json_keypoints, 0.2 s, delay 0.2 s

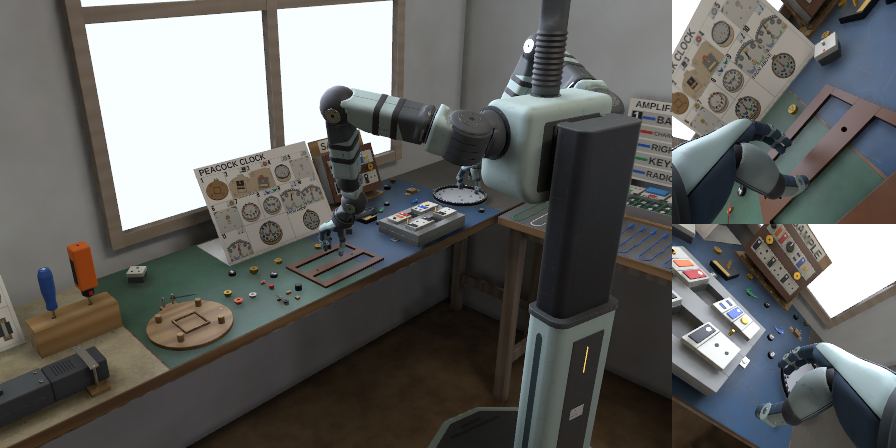R 501 -190 116, 0 0 -100, 99 10 0, 52, tips 13 7 104, 20 72 105, 5 72 105, -8 34 55. L 449 349 49, -1 0 -100, -96 -27 1, 41, tips 12 -12 105, 20 -66 105, 5 -67 105, -8 -34 56. Base. Camera -911 1069 800, 81 -43 -40, -48 -88 -2
{"right": {"points": [501.3, -190.4, 235.9, 465.2, -193.6, 115.9, 537.3, -186.2, 115.9], "thumb": [12.9, 6.7, 104.4], "index": [19.9, 71.6, 105.2], "middle": [5.1, 72.0, 104.8], "ring": [-8.2, 34.0, 55.0]}, "left": {"points": [450.2, 349.2, 169.0, 419.6, 340.4, 49.3, 478.7, 357.3, 48.7], "thumb": [12.2, -12.5, 104.7], "index": [20.1, -66.4, 105.2], "middle": [5.2, -66.7, 105.1], "ring": [-8.2, -33.9, 55.6]}, "base": [0.0, 0.0, 0.000]}

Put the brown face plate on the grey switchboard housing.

{"right": {"points": [501.5, -190.5, 235.7, 465.4, -193.6, 115.7, 537.5, -186.1, 115.7], "thumb": [12.7, 6.7, 104.3], "index": [19.9, 71.8, 105.2], "middle": [5.1, 71.9, 104.8], "ring": [-8.2, 34.3, 54.7]}, "left": {"points": [448.8, 348.6, 133.5, 419.2, 339.4, 13.5, 478.6, 356.3, 13.5], "thumb": [12.4, -12.4, 104.7], "index": [20.0, -65.8, 105.2], "middle": [5.2, -66.0, 105.0], "ring": [-8.3, -33.8, 55.9]}, "base": [-0.1, 0.0, 0.000]}
